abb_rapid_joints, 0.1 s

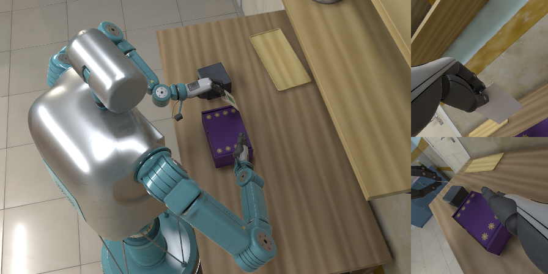R joints 27 60 -64 111 96 -15 42, 361 -109 154, -23 91 -34, 93 9 -36, 30, tips 56 104 74, 27 143 97, 5 154 101. L joints 66 36 -108 115 -41 -64 110, 486 33 221, 66 -33 -67, -62 27 -74, 0, tips 16 -41 123, 22 -52 125, 5 -52 125. Torso joints 375. Base. Camera -192 -714 1543, 33 41 -85, 75 -66 -3
T_ROB_R: MoveAbsJ [27.0,59.7,-63.5,111.2,95.6,-15.4,42.4], vmax, fine, tool0;
T_ROB_R: g_MoveTo 29.8;
T_ROB_R: Set_thumb [55.7,103.7,74.2];
T_ROB_R: Set_index [26.6,143.1,96.7];
T_ROB_R: Set_middle [4.5,153.8,101.5];
T_ROB_L: MoveAbsJ [66.0,35.9,-108.1,114.8,-41.1,-64.0,109.9], vmax, fine, tool0;
T_ROB_L: g_MoveTo 0.0;
T_ROB_L: Set_thumb [15.7,-41.3,122.8];
T_ROB_L: Set_index [21.9,-51.8,125.0];
T_ROB_L: Set_middle [4.6,-52.2,125.0];
Set_torso [374.7];
Set_base [0.0,0.0,0.0];

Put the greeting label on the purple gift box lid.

T_ROB_R: g_MoveTo 29.3;
T_ROB_R: Set_thumb [56.3,104.1,74.4];
T_ROB_R: Set_index [26.7,143.1,96.8];
T_ROB_R: Set_middle [4.7,153.6,101.7];
T_ROB_L: MoveAbsJ [63.2,28.2,-108.1,111.9,-41.1,-67.3,107.8], vmax, fine, tool0;
T_ROB_L: Set_thumb [16.6,-48.7,120.4];
T_ROB_L: Set_index [19.9,-42.8,121.0];
T_ROB_L: Set_middle [4.7,-47.6,122.4];
Set_base [0.0,0.1,0.0];
